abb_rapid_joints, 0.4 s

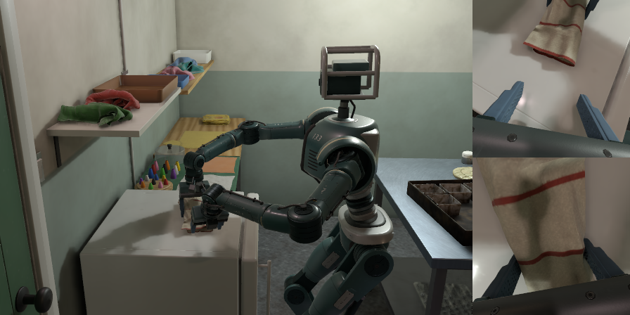R joints 86 6 -98 58 91 -80 -53, 558 -17 14, 2 0 -100, 96 28 1, 82. L joints 67 63 -72 103 102 -58 -39, 489 204 67, 20 -58 -79, -94 -33 0, 78. Torso joints 367. Base. Camera 320 1575 773, 5 -95 -32, -100 -5 0
T_ROB_R: MoveAbsJ [86.4,5.8,-98.3,58.5,90.8,-80.2,-53.1], vmax, fine, tool0;
T_ROB_R: g_MoveTo 82.5;
T_ROB_L: MoveAbsJ [66.6,62.7,-71.5,102.6,102.2,-58.5,-39.0], vmax, fine, tool0;
T_ROB_L: g_MoveTo 77.7;
Set_torso [367.3];
Set_base [0.0,0.0,0.0];

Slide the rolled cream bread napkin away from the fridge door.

T_ROB_R: g_MoveTo 78.1;
